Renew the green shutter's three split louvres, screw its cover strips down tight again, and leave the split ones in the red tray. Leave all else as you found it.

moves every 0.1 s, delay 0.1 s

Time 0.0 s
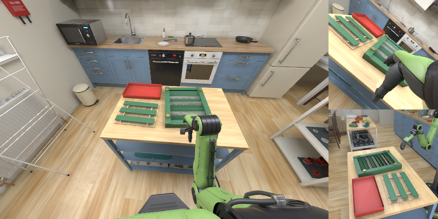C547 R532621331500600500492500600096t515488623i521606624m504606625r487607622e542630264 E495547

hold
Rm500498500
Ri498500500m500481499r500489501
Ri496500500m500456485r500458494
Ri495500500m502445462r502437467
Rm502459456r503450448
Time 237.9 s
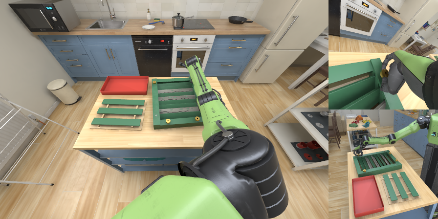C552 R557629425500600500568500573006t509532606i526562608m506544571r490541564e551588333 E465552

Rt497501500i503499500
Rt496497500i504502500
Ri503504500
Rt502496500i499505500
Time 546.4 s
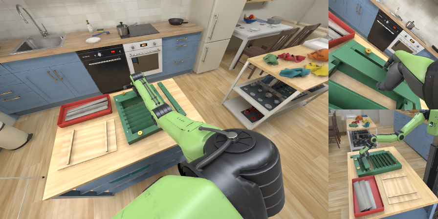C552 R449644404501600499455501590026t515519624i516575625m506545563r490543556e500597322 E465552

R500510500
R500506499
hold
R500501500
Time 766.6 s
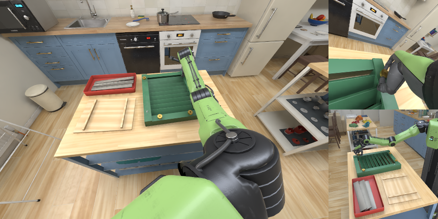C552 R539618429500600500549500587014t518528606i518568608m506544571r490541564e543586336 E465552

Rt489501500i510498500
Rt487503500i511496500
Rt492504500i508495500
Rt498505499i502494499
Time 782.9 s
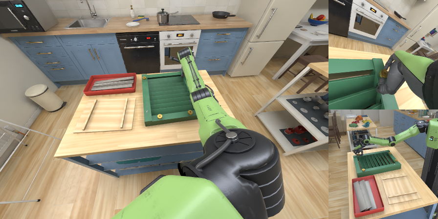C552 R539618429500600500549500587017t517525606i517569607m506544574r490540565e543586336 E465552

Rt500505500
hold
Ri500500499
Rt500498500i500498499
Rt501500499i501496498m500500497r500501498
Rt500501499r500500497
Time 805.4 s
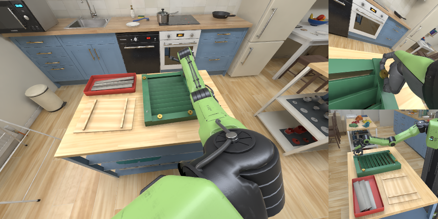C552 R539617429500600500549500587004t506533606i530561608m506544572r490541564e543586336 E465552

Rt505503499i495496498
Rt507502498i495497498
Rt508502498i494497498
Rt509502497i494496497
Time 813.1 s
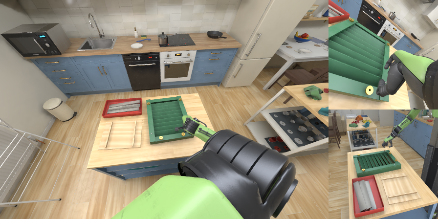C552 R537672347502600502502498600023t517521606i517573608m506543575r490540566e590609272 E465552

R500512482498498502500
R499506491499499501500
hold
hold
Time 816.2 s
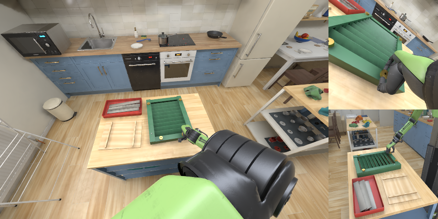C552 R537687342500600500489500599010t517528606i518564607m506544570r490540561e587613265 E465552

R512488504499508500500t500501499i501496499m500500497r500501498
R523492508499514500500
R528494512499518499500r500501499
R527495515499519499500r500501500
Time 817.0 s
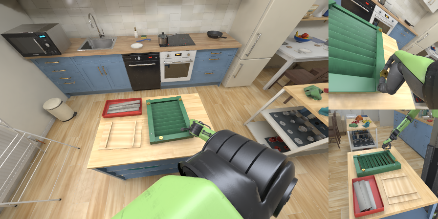C552 R551682352501600499529500596011t518528606i518564608m507544566r490542559e589609276 E465552

R501499509
Rt499501499i501495498
hold
R500499500500500500500
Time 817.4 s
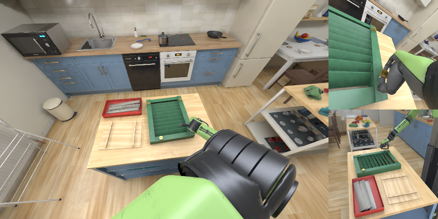C552 R552682355500600500535500594011t517528606i518564608m507544566r490542559e588610277 E465552

R499500500
R499503500500498500500
R500507500500496500500
R501507499500495500500
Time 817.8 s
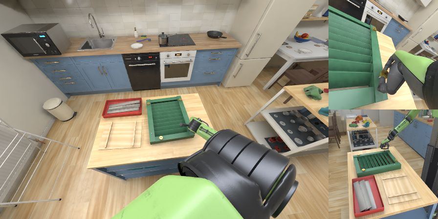C552 R552682355500600500533500594011t517528606i518564608m507544566r490542559e588610276 E465552

R500506499500496500500
R500505500500497500500
R499504500500498500500
R500504500500497500500
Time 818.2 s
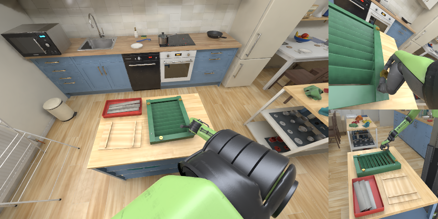C552 R552685355500600500528500596011t517528606i518564608m507544566r490542559e588611276 E465552

R500505500500497500500
hold
hold
R500500499
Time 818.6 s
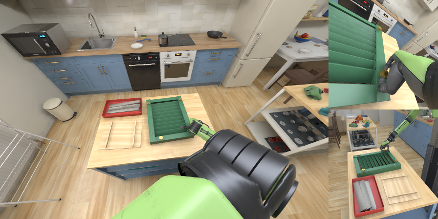C552 R552687355500600500525500597011t517528606i518564608m507544567r490542559e587611275 E465552

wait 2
Rt500504499i500496499m500500501r500500501
Rt500500499i500502500m500500502r500500502
Rt500497500i500505500m500500503
Rt497497500i504504500m500500503r500499502
Rt492499500i509501500r500499502
Rt488502500i512497500m500500502r500500502
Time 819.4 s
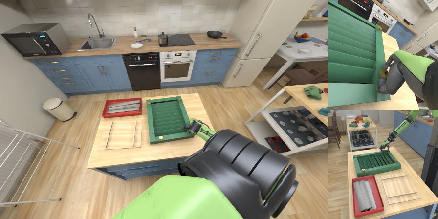C552 R552687355500600500525500597016t514526606i522569608m506543570r490541562e587611275 E465552

Rt488504500i510495500m500500502r500500502
Rt493504500i504494500r500500502
Rt500506500i499493499
Rt504507499i496492498m500500501
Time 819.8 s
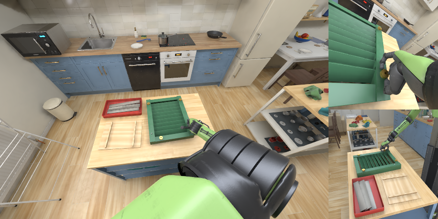C552 R552687355500600500525500597007t503531606i530562608m506543572r490541564e587611275 E465552

Rt506506499i496494498r500500501
hold
Rt505503499i496497498m500500501
Rt506502499i495497498
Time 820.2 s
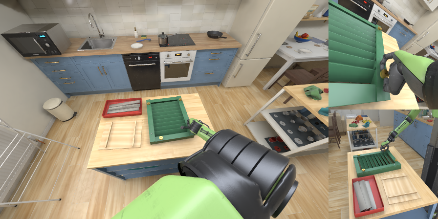C552 R552687355500600500525500597004t506533607i528560608m506543573r490541565e587611276 E465552

Rt507501498i494498498
Rt508501498i494497498
Rt508501497i494496497
Rt508502497i495495497
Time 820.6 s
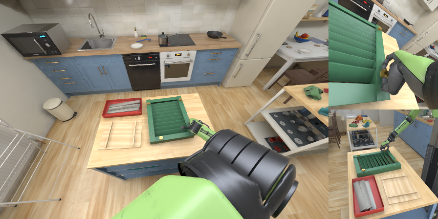C552 R552686355500600500525500597008t513531607i522565609m506543573r490541565e587611276 E465552

Rt507503497
Rt503498499i498499499
Rt501497499i499501499
Rt500496500i499504500r500500501
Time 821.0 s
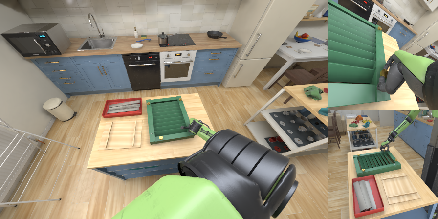C552 R552687355500600500525500597012t519528606i518566608m506543573r490541565e587611275 E465552

Rt498497500i500503500
Rt493499500i505501500
Rt488501500i511498500
Rt486503500i513495500
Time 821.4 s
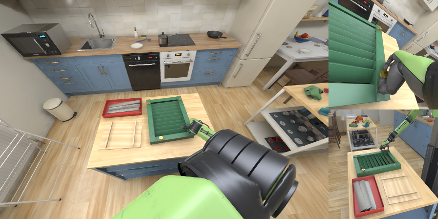C552 R552687355500600500525500597015t512526606i523568608m506543573r490541566e587611276 E465552

Rt490504500i508495500
Rt497506499i502494499
Rt503507499i497493498
Rt505507499i496493498
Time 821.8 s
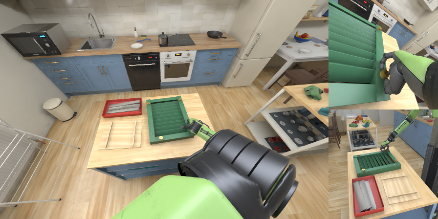C552 R552687355500600500525500597005t504532606i530561608m506543573r490541566e587611275 E465552

Rt505504500
Rt505503499i497496498
Rt506502499i496497498
Rt506502498i494498498
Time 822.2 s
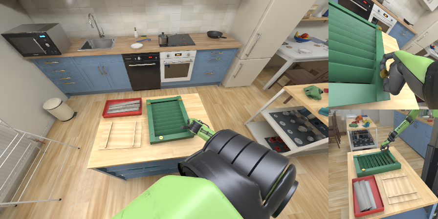C552 R552687355500600500525500597004t507533606i528561608m506543573r490541566e587611276 E465552

Rt507501498i493497498
Rt508501498i493497498
Rt509501498i495495498
Rt508502498i496495498
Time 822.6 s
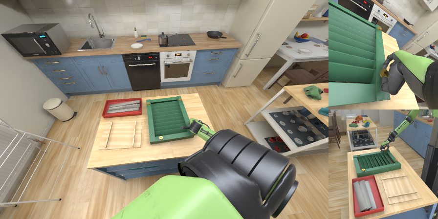C552 R552687355500600500525500597008t513531607i520565609m506543573r490541566e587611276 E465552

Rt506502498
Rt503497499i499500499
Rt502496499i500503499
Rt500496499i499504499
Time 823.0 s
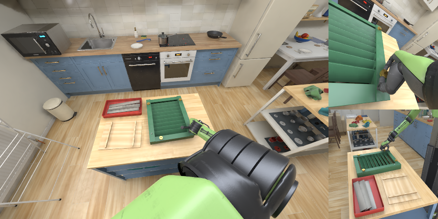C552 R552687355500600500525500597012t519528606i518566608m506543573r490541566e587611275 E465552

Rt496498500i503503500
Rt490500500i509500500
Rt486502500i513496500
Rt487503500i510495500
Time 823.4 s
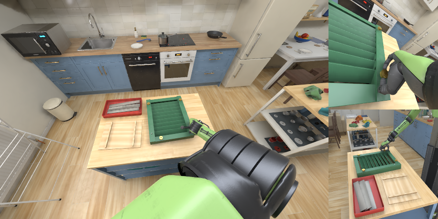C552 R552687355500600500525500597014t509526606i526567608m506543573r490541566e587611276 E465552

Rt494505500i504494500
Rt501507500i499493499
Rt505508499i496492498
Rt505505499
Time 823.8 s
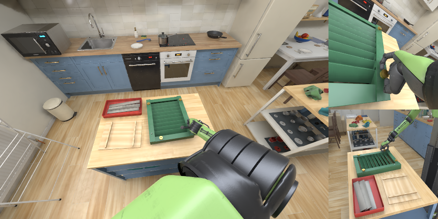C552 R552687355500600500525500597004t505533606i529559608m506543573r490541566e587611276 E465552

Rt505503499i497497499
Rt505502499i496497499
Rt506502499i495498498
Rt507501498i495498498
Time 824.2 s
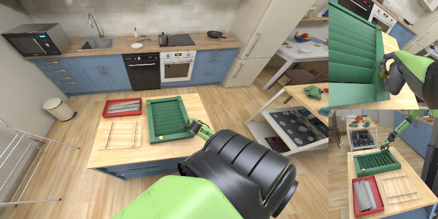C552 R552687355500600500525500597004t507533607i527561609m506543573r490541566e587611276 E465552

Rt508501498i494497498
Rt508501498i494496498
Rt508501498i495495498
hold
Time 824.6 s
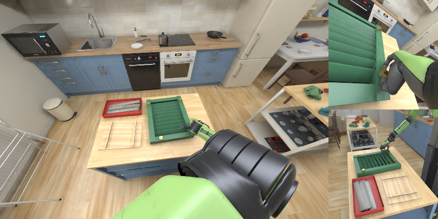C552 R552686355500600500525500597008t515531607i519565609m506543573r490541566e587611276 E465552

Rt503497499i498499499
Rt502496499i499502499
Rt501495499i499504499
Rt498497500i501503500
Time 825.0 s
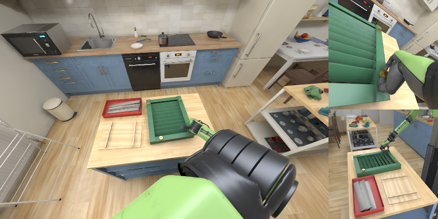C552 R552687355500600500525500597014t519527606i517567608m506543573r490541566e587611275 E465552

Rt492499500i507501500
Rt487502500i512497500
Rt486504500i512495500
Rt492505500i507495500
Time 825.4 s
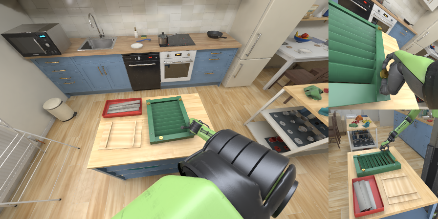C552 R552687355500600500525500597013t506527606i529566608m506543573r490541566e587611276 E465552

Rt499506499i501494499
Rt504507499i497493498
Rt505507499i496493498
Rt505504500i497496499
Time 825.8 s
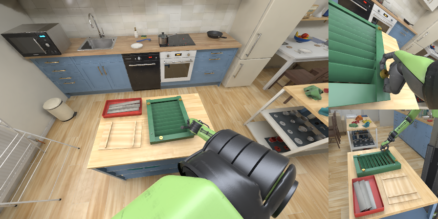C552 R552687355500600500525500597003t505533606i529559608m506543573r490541566e587611276 E465552

Rt504502499i496497499
Rt505502499
Rt507501498i495498498
Rt508500498i494498498
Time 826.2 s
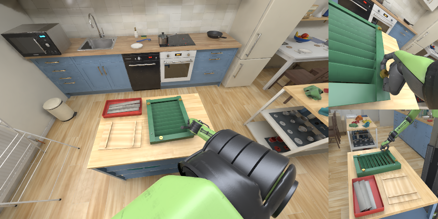C552 R552686355500600500525500597004t508533606i527561609m506543573r490541566e587611276 E465552

Rt509500498i493497498
Rt508501498i494496498
Rt507502498
hold
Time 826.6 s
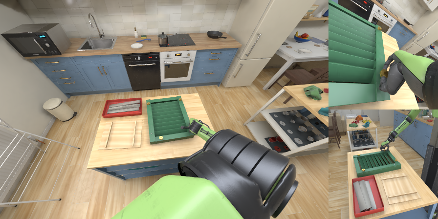C552 R552686355500600500525500597009t517531607i518565609m506543573r490541566e587611276 E465552

Rt502497499i499501499
Rt501495499i499504499
Rt500496500
Rt495498500i505502500
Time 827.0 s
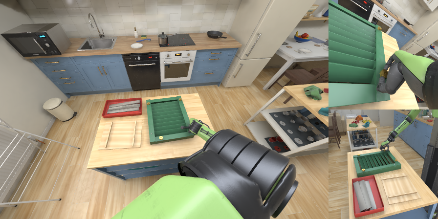C552 R552687355500600500525500597015t519526606i517568608m506543573r490541566e587611275 E465552

Rt489500500i510499500
Rt485503500i513496500
Rt489504500i509495500
Rt496505500i503494500
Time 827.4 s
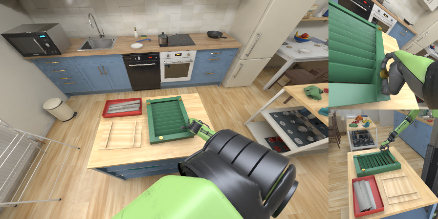C552 R552687355500600500525500597011t504528606i530565608m506543573r490541566e587611276 E465552

Rt502507499i498493499
Rt505508499i496492498
Rt505505499
Ri497497499
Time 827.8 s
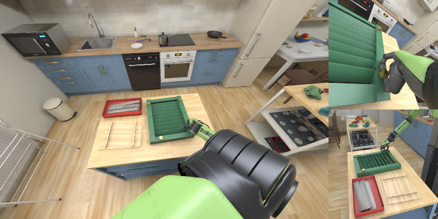C552 R552687355500600500525500597003t506533606i529559608m506543573r490541566e587611276 E465552

Rt505502499i496498499
Rt506501499i495498498
Rt507501498i494498498
Rt508500498i493497498
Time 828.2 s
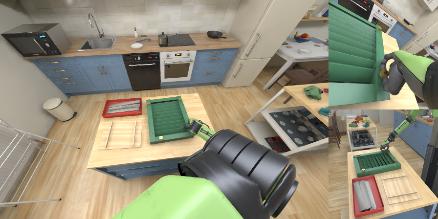C552 R552687355500600500525500597005t509533607i525563609m506543573r490541566e587611276 E465552

Rt509501498i494496498
Rt508502498i496495498
hold
Rt502497499i498500499
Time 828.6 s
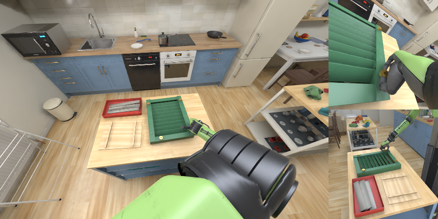C552 R552687355500600500525500597009t517530607i518565609m506543573r490541566e587611276 E465552

Rt502496499i499503499
Rt501495499i499504499
Rt497497500i502503500
Rt491499500i508500500
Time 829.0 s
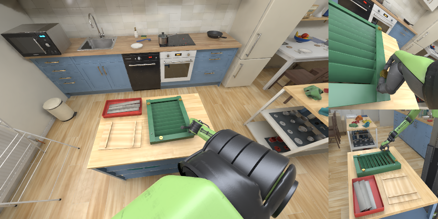C552 R552687355500600500525500597016t518525606i517568608m506543573r490541566e587611275 E465552

Rt486502500i512497500
Rt487504500i511495500
Rt493505500i506494500
Rt500506500i500493499
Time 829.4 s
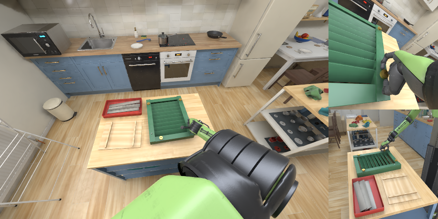C552 R552687355500600500525500597010t503529606i531564608m506543573r490541566e587611275 E465552

Rt504508499i496492498
Rt506506499
Ri497496499
Rt505502499i497497499
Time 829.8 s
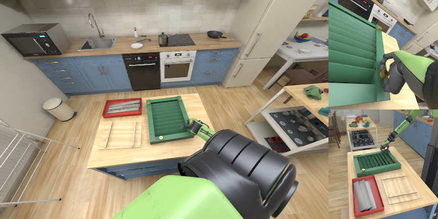C552 R552687355500600500525500597003t506533606i529559608m506543573r490541566e587611276 E465552

Rt505502499i495498499
Rt507501499i495498498
Rt508501498i494498498
Rt508501498i494497498
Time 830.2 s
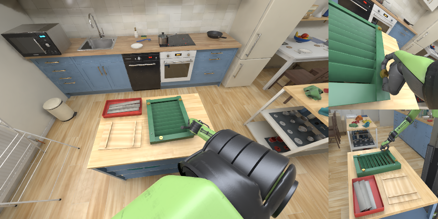C552 R552686355500600500525500597006t510532607i524563609m506543573r490541566e587611276 E465552

Rt508501498i494496498
Rt507502498
Rt504497499i498499499
Rt502496499i499502499
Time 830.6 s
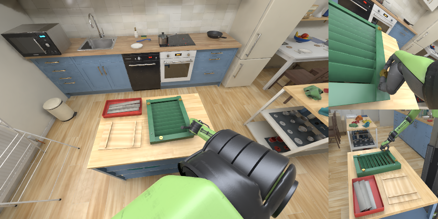C552 R552687355500600500525500597010t518530607i518565609m506543573r490541566e587611276 E465552

Rt501496499i499504499
Rt499497500i501503500
Rt493499500i505501500
Rt488501500i511498500
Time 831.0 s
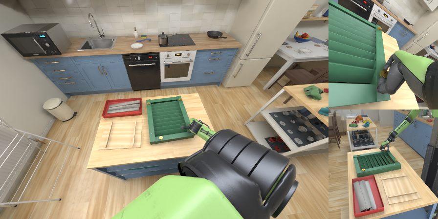C552 R552687355500600500525500597016t517525606i519568608m506543573r490541566e587611276 E465552

Rt486503500i513495500
Rt490504500i508495500
Rt497505500i502494500
Rt503507499i497493499
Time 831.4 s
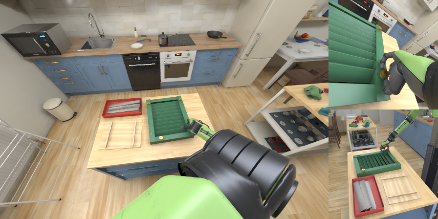C552 R552687355500600500525500597009t503530606i531563608m506543573r490541566e587611275 E465552

Rt505508499i496493498
Rt505505499
Rt505503499i497497498
Rt506502498i496498498
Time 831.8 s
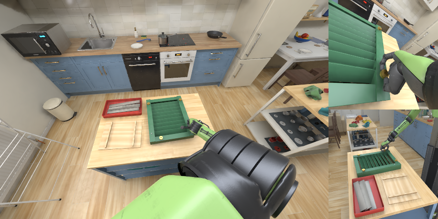C552 R552687355500600500525500597003t506533606i529559608m506543573r490541566e587611276 E465552

Rt506501498i494498498
Rt507501498i494498498
Rt508501498i494497498
Rt508501498i495496498
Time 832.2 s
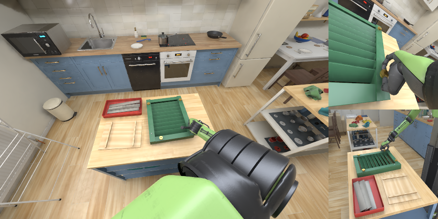C552 R552687355500600500525500597007t512532607i523564609m506543573r490541566e587611276 E465552

Rt507502498i496495498
Rt505502498
Rt502497499i498500499
Rt502496499i499504499
